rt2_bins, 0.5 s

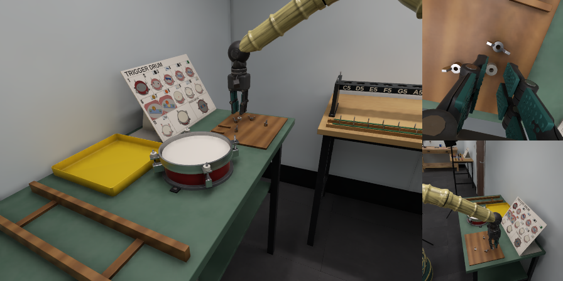R 854 -503 51, 1 0 -100, 100 -9 1, 24. Base. Camera 491 482 417, 41 -80 -44, -90 -43 -6

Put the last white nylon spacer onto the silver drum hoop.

0 127 128 107 128 128 128 200 128 128 128
